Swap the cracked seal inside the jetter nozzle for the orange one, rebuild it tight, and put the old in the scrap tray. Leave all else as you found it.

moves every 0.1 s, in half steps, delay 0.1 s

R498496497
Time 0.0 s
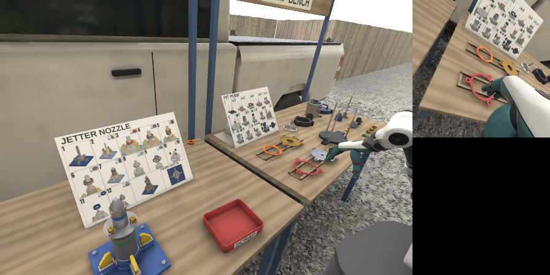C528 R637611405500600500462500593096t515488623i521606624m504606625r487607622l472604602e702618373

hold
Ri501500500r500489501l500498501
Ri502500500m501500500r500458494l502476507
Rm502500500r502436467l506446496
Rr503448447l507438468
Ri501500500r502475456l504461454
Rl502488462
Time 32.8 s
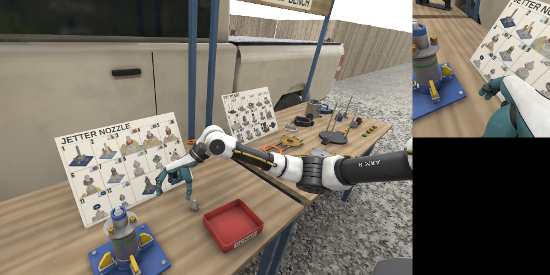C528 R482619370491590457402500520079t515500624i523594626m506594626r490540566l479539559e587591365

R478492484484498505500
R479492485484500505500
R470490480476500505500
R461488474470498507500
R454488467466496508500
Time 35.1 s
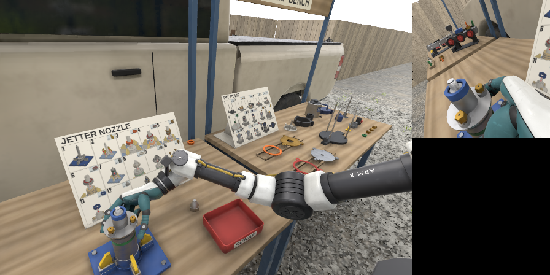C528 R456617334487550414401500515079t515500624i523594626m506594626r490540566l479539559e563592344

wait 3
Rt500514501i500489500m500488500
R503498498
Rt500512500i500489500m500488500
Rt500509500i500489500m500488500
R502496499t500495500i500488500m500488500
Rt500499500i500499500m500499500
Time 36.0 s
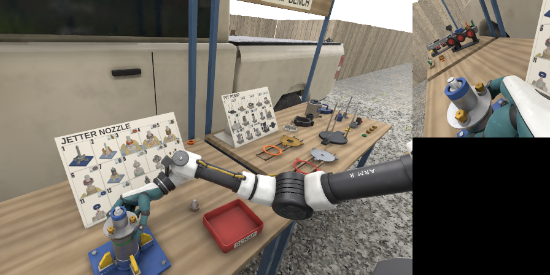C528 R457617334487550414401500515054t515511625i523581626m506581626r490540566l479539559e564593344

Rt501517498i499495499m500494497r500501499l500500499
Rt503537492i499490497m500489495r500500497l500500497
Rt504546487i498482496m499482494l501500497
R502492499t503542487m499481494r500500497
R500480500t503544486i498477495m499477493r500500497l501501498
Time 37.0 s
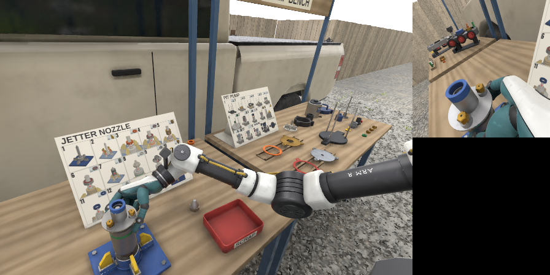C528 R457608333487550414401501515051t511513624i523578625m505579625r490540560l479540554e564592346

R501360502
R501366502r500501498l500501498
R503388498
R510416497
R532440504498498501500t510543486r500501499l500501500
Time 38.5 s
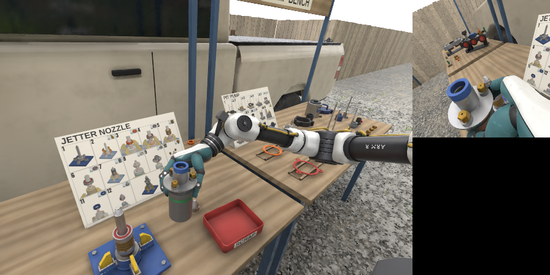C528 R493590341493549413400500508050t514513624i523578625m505579626r490542556l478542551e602577380

R518604501
R514602499
R510592500
R506574498
R503554498
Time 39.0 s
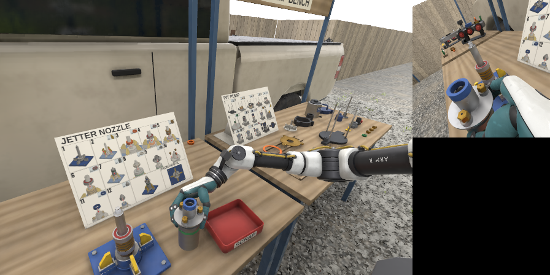C528 R498619342493549413400500508050t514513624i523578625m505579626r490542556l478542551e605589371

R502534499
R503520500
R502504499
R503498500
hold
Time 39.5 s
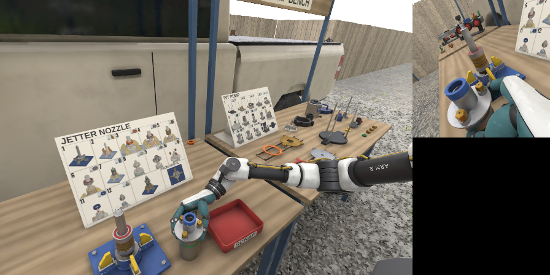C528 R498629341493549413400500507051t515513624i523578625m506579625r490542556l478542551e603594366

hold
R502498499t503523496i499489498m500488497
Rt499500500i499500500m500499500
R502496499t500498500i500502500m500502500
R502494503t500496500i500504500m500504500
R504494522t500490499i500510500m500510500r500499502l500499501
R506490545t500483499i500518500m500518500r500497503l501498505
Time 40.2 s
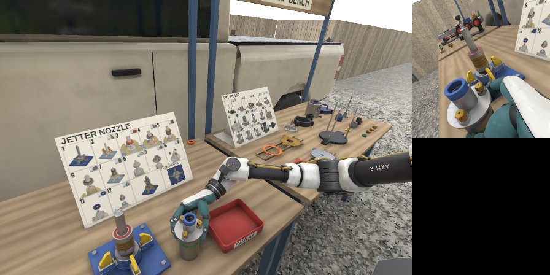C528 R498629342493550413400500508056t515510624i523581625m506581626r490542556l478542551e603594366

R508472561t500489500i500514500m500512500r500499506l500499503
R507456567t500496500i500505499r500499504l501499506
R504452554i500498500r500500503l501499504
R503456538t500502500i500498500m500499500r500500502
R496456525503498500500r500500502l500500502
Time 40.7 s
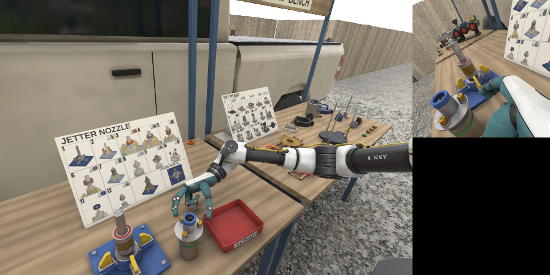C528 R499622357493550413400500508083t515497624i523595625m506596626r490540562l479540557e602585374

R485454521507496500500r500500502l500500501
R458446511516494498500r500500502
R431438501523492498500r500500502
R415444488529492499500
R416458480529492499500
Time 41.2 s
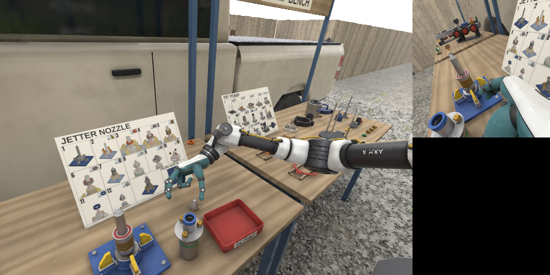C528 R491610362497558419400500503082t515498624i523595625m506595626r490540565l479539559e593582374

R435470478523494501500
R455480483517496500500
R462484485516496501500
R454484481516496501500
R434484471523494501500
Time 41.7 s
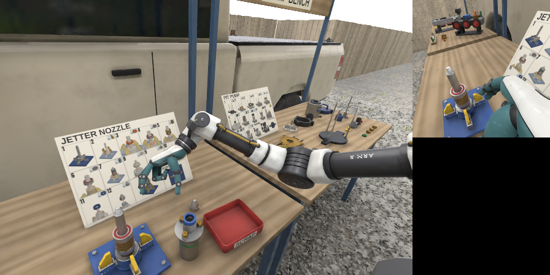C528 R475604358501573431400500498082t515498624i523595625m506595626r490540566l479539559e572584363

R418488458528492502500
R422502448528490502500
R441520446524492502500
R471528460514496502500
R493530473
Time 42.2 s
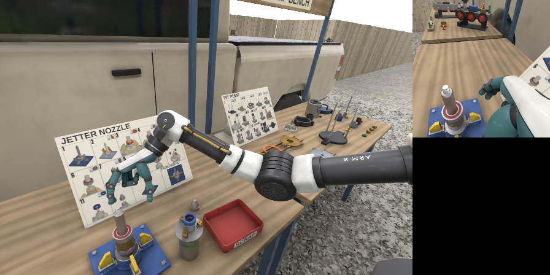C528 R456605348505585448400500491082t515498624i523595625m506595626r490540566l479539559e550578345

R504540472
R506548461
R505546452
R505536452
R505526459
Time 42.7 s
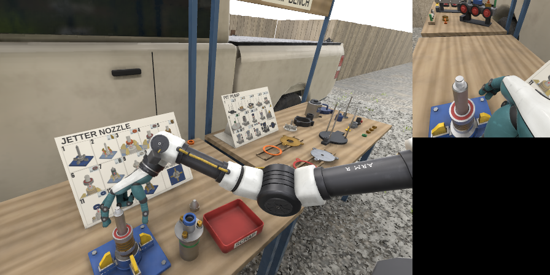C528 R456616340505586450400500490082t515498624i523595625m506595626r490540566l479539559e552584339

R505512469
R504504482
hold
hold
hold
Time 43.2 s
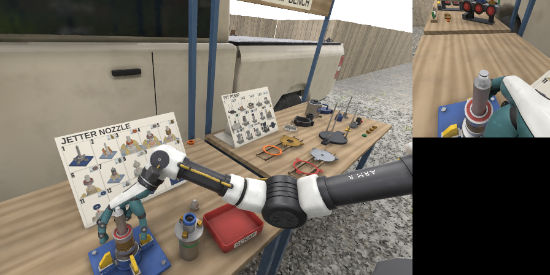C528 R456621333505586450400500490082t515498624i523595625m506595626r490540566l479539559e554588335

Rt500513500i500488500m500489500
R500494497503500500500
Rt500513500i500489500m500489500
Rt500511500i500489500m500488500
Rt500511500i500488500m500488500
Rt500510500i500488500m500487499
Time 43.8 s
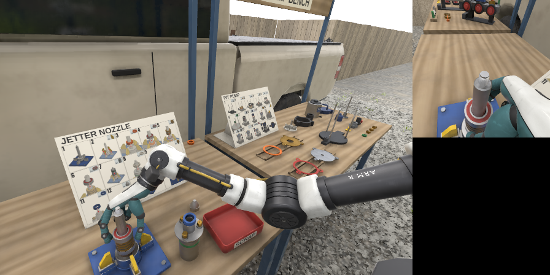C528 R456620333505587451400500490053t515513624i523581626m506581626r490540566l479539559e553588335

Rt500505500i500487499m500487499
Rt500500499i500500499m500500499
Rt501509498i499498499m500498498r500501498l500500499
Rt501519496i499496498m500496497r500500497l500500497
Rt501521496i499492499m500492498l501500497
